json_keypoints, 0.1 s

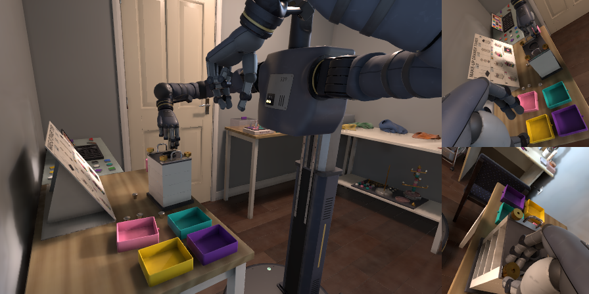R 427 -219 194, 0 0 -100, 6 100 0, 17, tips 15 30 124, 24 62 125, 6 62 125, -10 43 56, -22 42 51. L 420 249 397, 0 0 -100, -35 94 0, 26, tips 15 -26 124, 24 -67 125, 6 -67 125, -10 -40 66, -21 -39 60. Base. Camera 649 680 437, -41 -87 -26, -91 42 3
{"right": {"points": [427.8, -218.7, 314.3, 426.3, -237.3, 194.3, 428.4, -200.7, 194.3], "thumb": [14.9, 30.5, 123.8], "index": [23.9, 61.9, 124.8], "middle": [6.2, 62.4, 124.8], "ring": [-10.3, 42.8, 56.2], "little": [-21.9, 41.8, 51.2]}, "left": {"points": [420.3, 248.3, 517.1, 412.2, 270.2, 397.2, 428.1, 227.0, 397.1], "thumb": [14.7, -26.0, 124.3], "index": [23.9, -67.0, 125.4], "middle": [6.4, -67.3, 125.0], "ring": [-9.7, -40.3, 66.2], "little": [-21.1, -38.8, 59.8]}, "base": [0.0, 0.0, 0.000]}

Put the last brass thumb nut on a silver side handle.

{"right": {"points": [427.5, -219.1, 314.4, 426.4, -231.0, 194.5, 427.7, -207.9, 194.4], "thumb": [14.9, 32.4, 123.3], "index": [23.9, 61.4, 124.3], "middle": [6.2, 61.9, 124.3], "ring": [-10.4, 43.1, 56.0], "little": [-21.2, 40.9, 52.1]}, "left": {"points": [423.8, 229.8, 508.1, 413.9, 253.0, 388.1, 433.4, 207.3, 388.0], "thumb": [14.7, -24.0, 124.3], "index": [23.9, -69.0, 125.4], "middle": [6.4, -69.3, 125.0], "ring": [-9.8, -40.6, 66.1], "little": [-20.8, -38.7, 59.8]}}
